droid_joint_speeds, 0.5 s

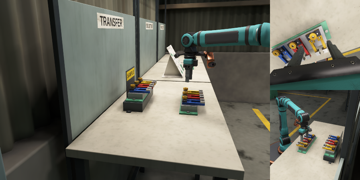R joints 56 1 93 0 86 157, 406 -502 131, 0 0 -100, -54 -84 0, 70. Base. Camera 869 699 406, -11 -96 -26, -99 12 -2

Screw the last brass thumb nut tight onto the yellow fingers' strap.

[0.08, -0.10, -0.02, 0.00, 0.12, -0.08, 0.37, 0.000, 0.000, 0.000]
